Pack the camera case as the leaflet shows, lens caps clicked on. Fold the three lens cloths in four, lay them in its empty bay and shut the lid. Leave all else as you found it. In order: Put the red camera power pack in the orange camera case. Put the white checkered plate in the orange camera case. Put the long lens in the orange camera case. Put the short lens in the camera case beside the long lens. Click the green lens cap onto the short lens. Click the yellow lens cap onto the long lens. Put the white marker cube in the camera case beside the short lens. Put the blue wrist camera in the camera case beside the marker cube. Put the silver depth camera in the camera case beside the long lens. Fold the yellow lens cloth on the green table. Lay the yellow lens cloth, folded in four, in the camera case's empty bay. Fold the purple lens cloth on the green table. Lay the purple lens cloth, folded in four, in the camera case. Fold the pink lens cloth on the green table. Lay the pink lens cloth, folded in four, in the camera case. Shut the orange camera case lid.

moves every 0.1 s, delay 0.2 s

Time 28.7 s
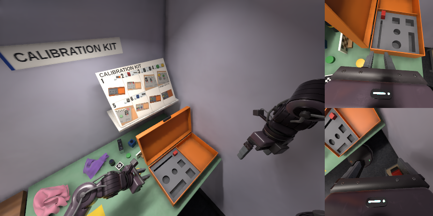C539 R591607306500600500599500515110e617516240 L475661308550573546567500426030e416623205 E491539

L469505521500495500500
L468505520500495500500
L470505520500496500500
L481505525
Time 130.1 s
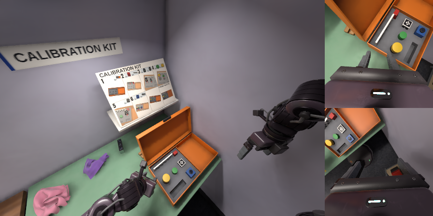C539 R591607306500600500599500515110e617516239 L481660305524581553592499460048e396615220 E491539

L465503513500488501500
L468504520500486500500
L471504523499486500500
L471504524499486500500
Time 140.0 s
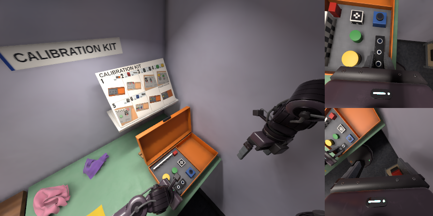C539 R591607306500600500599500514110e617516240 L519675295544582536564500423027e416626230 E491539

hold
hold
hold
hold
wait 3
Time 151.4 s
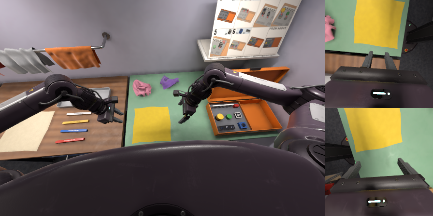C562 R522644318474596497502503600110e606570293 L443639308534594504510500400034e371562251 E494562

R496500499
R500500499500499500500
hold
hold
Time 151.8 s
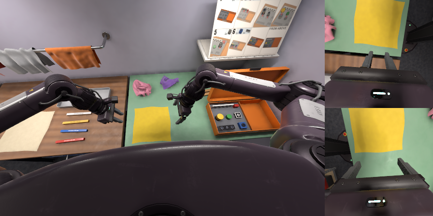C562 R518644318475597498493500600110e604570295 L443639308534594504510500400034e371563251 E494562

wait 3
R501499498
hold
hold
R494508498500500500460e494500506 L507510501500500501506
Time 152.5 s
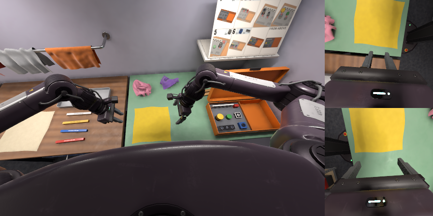C562 R518644317475597498493500600110e604570295 L443639308534594504510500400034e371563251 E494562

R487516498500500500460e488501511 L513520503500501502500
R484519499501500500460e486506510 L515525504500501503500
R484518498e485509508 L515524504500500503500
R485518497500500500460 L515523503500500503500
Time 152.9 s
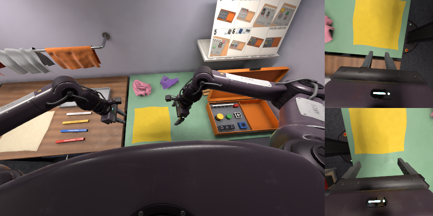C562 R515648317475597498493501600110e602570298 L446643309533594503509500400034e372565255 E494562

R485518497500500500460 L515523503500501503500
R485519497501500500473 L516524504500501503500
R484518498 L516524504
R485518498 L515523504500500502500
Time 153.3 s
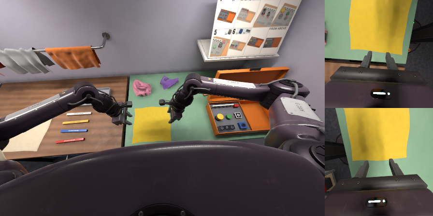C562 R509657316476597498493500600053e596575300 L452654311529596502508500400040e377573262 E494562

R486519498 L513523503500501503500
R492520498e490515498 L509522501
R497520498 L503522499
R500520499 L500521499
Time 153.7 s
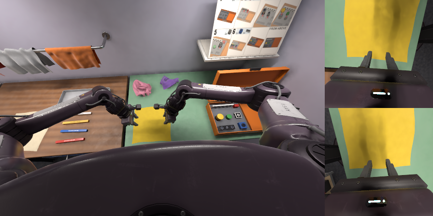C562 R502665316476597499493500600040e589580302 L458665313525597501507500400040e384579268 E494562

R500519499 L500519499
R501512499 L500512499
R501504500
hold
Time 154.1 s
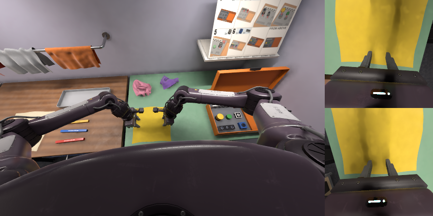C562 R501674316476597499493500600040e587585300 L459674313525597501507500400040e386583269 E494562

hold
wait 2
L501499500
L502499500
hold
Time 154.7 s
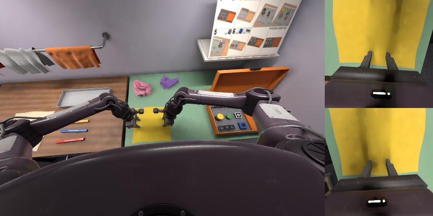C562 R501675316476597499493499600040e587586300 L459675313525597502507500400040e386584269 E494562

hold
hold
L500500499
R500501499 L500501499
R500503499 L500503499
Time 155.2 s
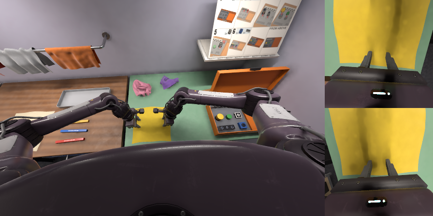C562 R501675316476597499493499600040e587586300 L460675313525597502507500400040e387584269 E494562

R501503499 L501503499
R501503499 L501502499
R501503499 L500502499
R500503499 L500503499
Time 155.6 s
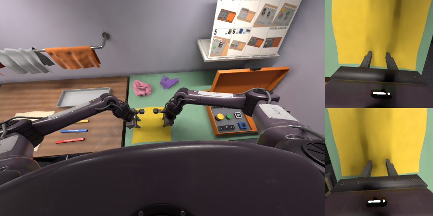C562 R501676316476597499493499600040e587586300 L460676313525597502507500400040e387584269 E494562

L500504499
hold
L500503499
R500503499500500500493 L500503499500500500493
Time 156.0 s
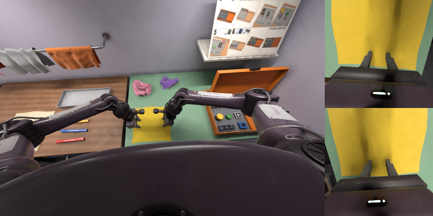C562 R501677316476597499493499600040e587586300 L460677314525597502507500400040e387584269 E494562

hold
L500502499
R501502499
hold
hold
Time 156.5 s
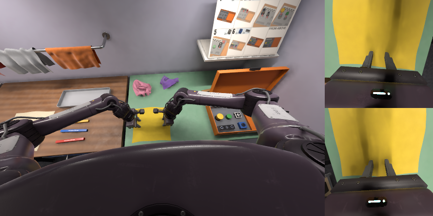C562 R501677316476597499493500600033e586586300 L460677314525597502507500400033e387584269 E494562

R501502499500500500496 L499502499500499500495
hold
R501503499
hold
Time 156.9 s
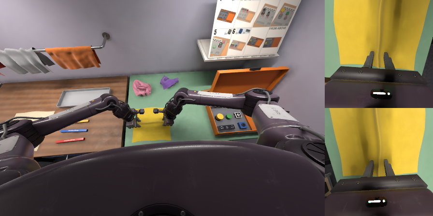C562 R501677316475597498493500600030e587586300 L460677313525597502507500400029e387584269 E494562

R501503499500500500494 L500503499500500501495
hold
R501502499
L500502499
R501503499500500500495 L500502499500500500495
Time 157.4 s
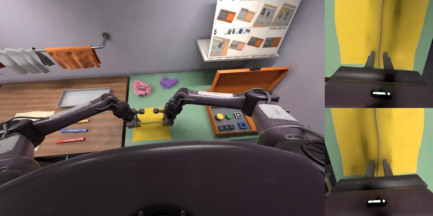C562 R501677316475597498493500600024e587586300 L460677314525597502507500400024e387585269 E494562

hold
hold
R501502499
R501502499500501500495 L499503499500500500494
hold
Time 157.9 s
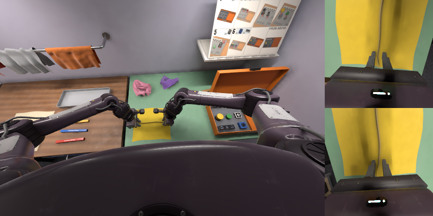C562 R501677316475597499493500600019e587586300 L460677314525597502507500400019e387585269 E494562

R501503499
hold
R501503499500500499495 L500502499500500500496
hold
R501502499 L499503499
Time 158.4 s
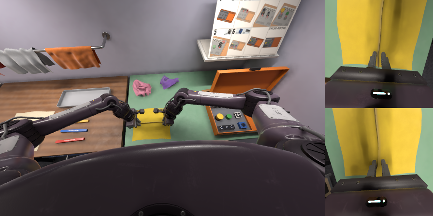C562 R501677316475597499493500600014e587586300 L460677314525597502507500400013e387584269 E494562

hold
R501502499500500500497 L500502499500500501497
R501503499
R501503499500500500504
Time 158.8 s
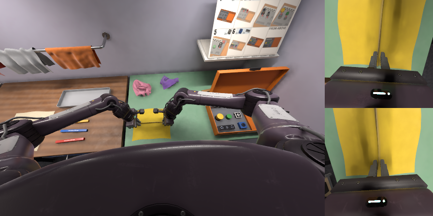C562 R501677316476597499493500600009e587586300 L460677314525597502507500400010e387584269 E494562

L499503498
R501502499500500500495 L499503498500500500495
hold
L499502499
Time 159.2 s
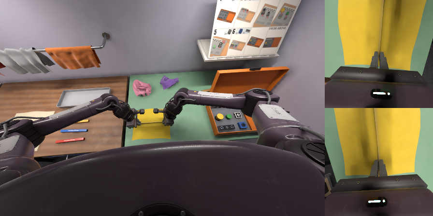C562 R501677316475597499493499600004e587586300 L460677314525597502507500400002e387585269 E494562

R501503499
hold
L499503499
hold
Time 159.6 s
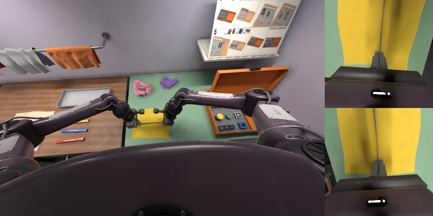C562 R501677316475597499493499600002e587586300 L460677314525597502507500400002e387584269 E494562

hold
R501493499 L499493499
R501483499 L499483499
R501477499 L500477499
R501476498 L500477498
R501476499 L500476499
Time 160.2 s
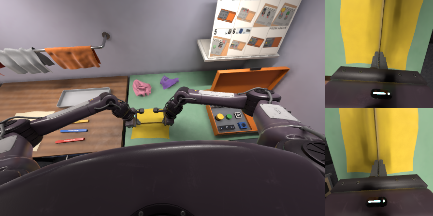C562 R501673316475597499493500600002e588585300 L460673313525597502507500400002e386583268 E494562

R501477499 L501477499
R503479499 L503479498
R506480498 L506480499
R508481498 L507481498
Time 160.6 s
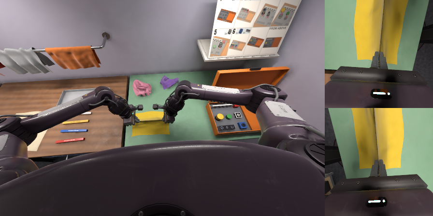C562 R501663316475597499493499600002e589582301 L460663313525597502507500400002e384580269 E494562

R508481498 L508480497
R508480497e506488502 L508480497e501489510
R508481497e506483504 L508481497e501484512
R508481498e506480505 L507481498e501483512
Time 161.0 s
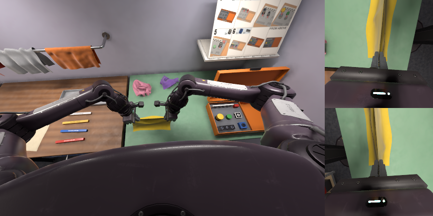C562 R504655315475597499493499600002e592578301 L462655312525597502507500400002e385578271 E494562

R507482498e505480504 L507482498e502485511
R504489498e502488503 L504488498e502491507
hold
L500500499
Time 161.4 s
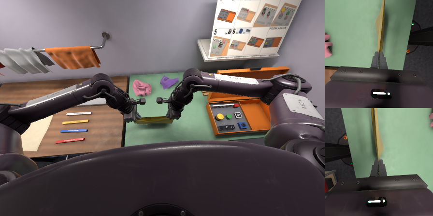C562 R507647314475597499493499600002e596570302 L466647312525597502507500400002e385571275 E494562

R500499499
hold
hold
hold
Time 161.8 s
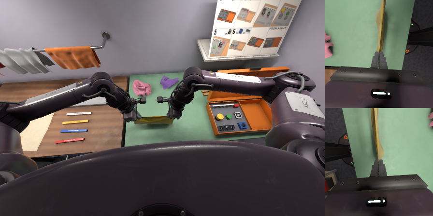C562 R507646314475597499493500600002e596569302 L466646312525597502507500400002e385570276 E494562

hold
hold
hold
hold
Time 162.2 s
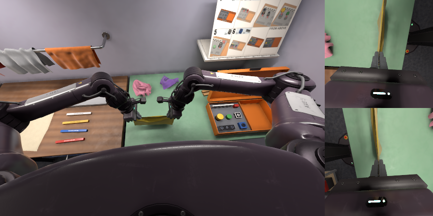C562 R507646314475597499493500600002e596569302 L466646312525597502507500400002e385570276 E494562

hold
hold
hold
hold
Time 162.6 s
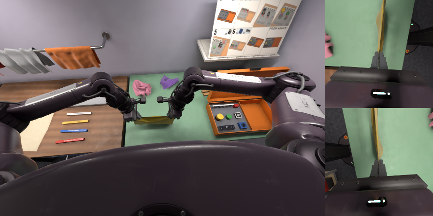C562 R507646314475597499493500600002e596569302 L466646312525597502507500400002e385570276 E494562

hold
hold
hold
hold
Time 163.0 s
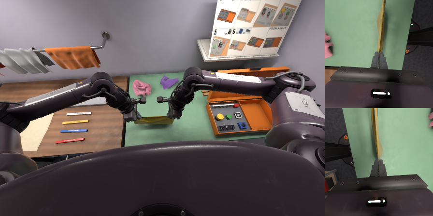C562 R507646314475597499493500600002e596569302 L466646312525597502507500400002e385570276 E494562

hold
hold
hold
hold
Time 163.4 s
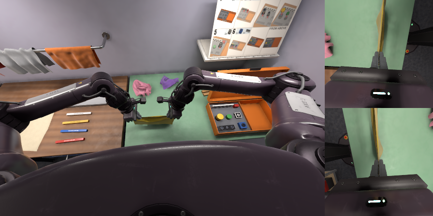C562 R507646314475597499493500600002e596569302 L466646312525597502507500400002e385570276 E494562

R508500500 L508500500e505497508
R515501500 L515501500e509495514
R518502500 L518501501e511497515
R518502501 L518502501
R517502501 L517502501
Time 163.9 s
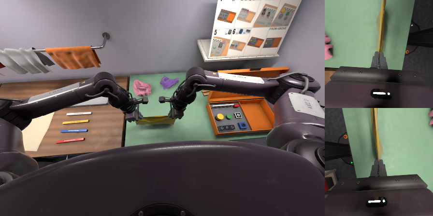C562 R510646315475597499493499600002e599569301 L469646312525597502507500400002e387569279 E494562

R516502501 L515502501
R512505506 L511505505
R507509511 L506509510
R504511513 L504511513
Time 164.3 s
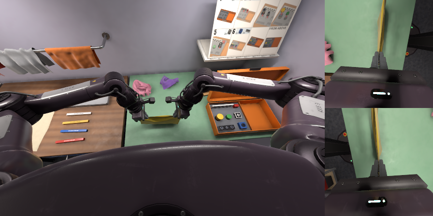C562 R517647315475597499493500600002e604567296 L476647313524597502507500400002e392571284 E494562

R503511513 L503511514
R502511514 L501512514
R500512514 L499512514
R498512515 L498512514
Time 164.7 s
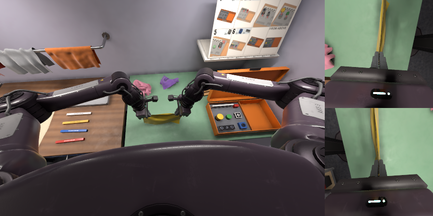C562 R520652321475597498493500600002e604569296 L479652318524597502507500400002e396573287 E494562

R498512515 L498513515
R498513515 L498513515
R499513515 L498512515
R499513515 L498512515
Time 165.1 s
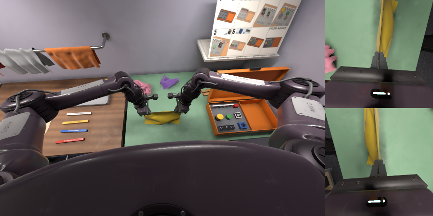C562 R519658328475597498493500600002e601571298 L478658325524597501506500400002e399575288 E494562

R499512515 L498512515
R498512514 L498512515
R498512515 L498512515
R498512515 L498513515
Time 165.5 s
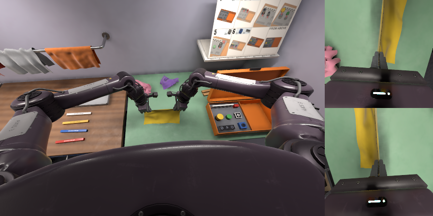C562 R519664335475597498493500600002e596573300 L478664332525597502507500400002e403576290 E494562

R499512515 L498513514
R499512515 L498512514
R498512515 L498512515
R498513515 L498512515
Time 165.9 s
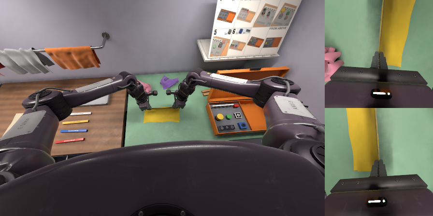C562 R518669342475597498493500600002e592575302 L477670339525597501507500400002e407578292 E494562

R499512513 L498511514
R499507508 L499506508
L500502501
L499500499
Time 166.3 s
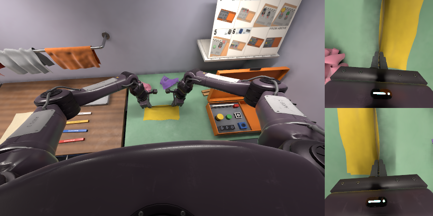C562 R518675349475597498493500600002e586578305 L476675346525597502507500400002e413579294 E494562

hold
hold
R500498500500500500526 L499498500500500500526
R500497501e496496504 L500497501
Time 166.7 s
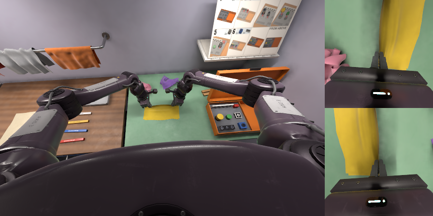C562 R517676350475597499493500600002e585578305 L476676347525597502507500400002e414580294 E494562

R500497501
hold
hold
hold
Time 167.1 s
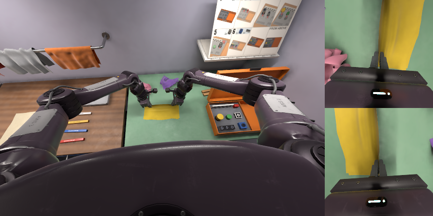C562 R517675350475597499493500600002e585577305 L476675347525597502507500400012e414579294 E494562

hold
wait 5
L499499498
hold
hold
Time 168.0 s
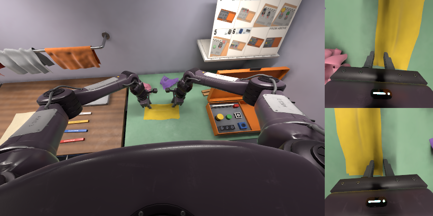C562 R517675350475597499493500600028e585577305 L476675347525597502507500400028e414579294 E494562

hold
R500491500500500500504 L498494500500500500504
R499483501 L498488501
R499480502 L498486501
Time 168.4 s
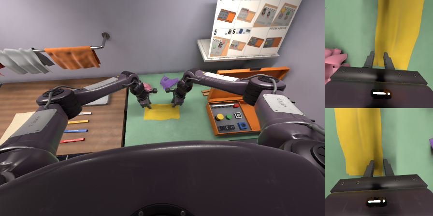C562 R518675350475597499493500600028e585577305 L476675347524597502507500400028e414579294 E494562

R498483501500501500522 L498487500
R496488499500508500500 L498487501
R493495495500515500500 L498487502500500500508
R492499493500518500500 L493489501
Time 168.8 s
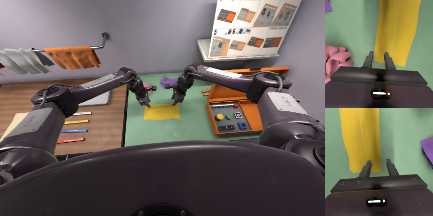C562 R517667352475597499496499600050e586574306 L475670348525597502507500400032e412577295 E494562

R491499494500518500500 L489490500
R491499494500518500500 L487491500
R491498494500518500500 L487491501
R492499494500518500500 L486492501
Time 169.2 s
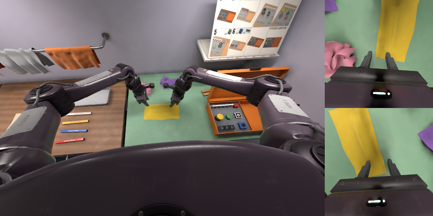C562 R513667349476597506522500597050e588576304 L472665349524597502507500400040e409575294 E494562

R492499494500518500500 L487492501
R493499493500519500500 L487491500
R492498493500518500500e495504501 L487491500
R492498494500518500500e493503502 L487491500500499500500
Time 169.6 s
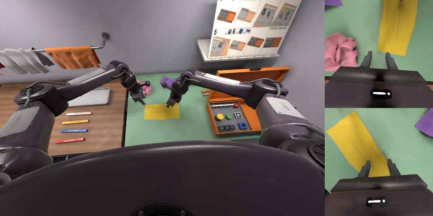C562 R510667347478597512548500587050e588579303 L466662350524597502507500400040e406573293 E494562

R493499494500518500500 L487491501
R493499493500518500500 L488491501
R493499493500518500500 L488492500
R493499494500518500500 L487492500
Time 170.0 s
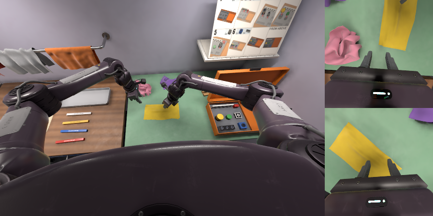C562 R507666345483597517571500571050e586581303 L461658351524597502508500400040e402571292 E494562

R493499493500518500500 L487491500
R492498493500519500500 L487491501
R493499494500518500500 L487491501
R493499494500518500500 L487491500
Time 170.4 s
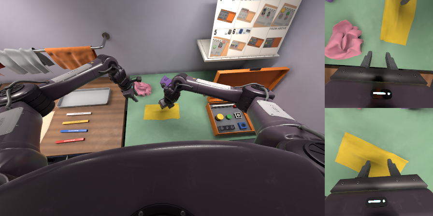C562 R504666342488597522588500548050e582585303 L455655351525597502507500400040e399569290 E494562

R493499493500518500500 L488492500
R494498493500519499500 L488492501
R494499493500517499500e483504504 L489492501
R496499495501510500500 L493494500
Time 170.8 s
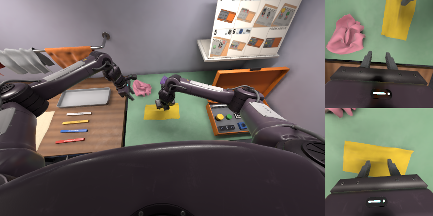C562 R500666340495597524598500522050e577588303 L449651352525597502508500400040e396567289 E494562

hold
hold
hold
hold
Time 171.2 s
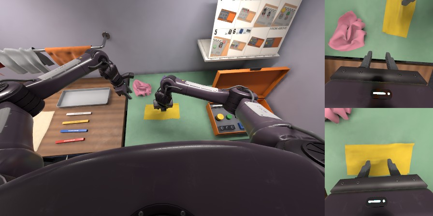C562 R499665338498597525600500509050e573589304 L447649353525597502508500400040e395565288 E494562

hold
L501500498
hold
L501499499
hold
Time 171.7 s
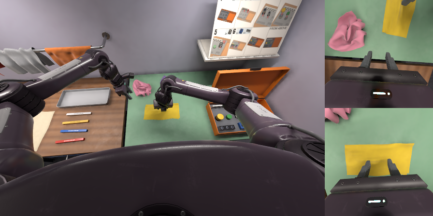C562 R499665338498597525600500509050e572589304 L447649352525597502508500400040e395565288 E494562

hold
R499509499498503500500
R498518498496505500500
R497522498496505500500
R497519498497504501500
R499511498
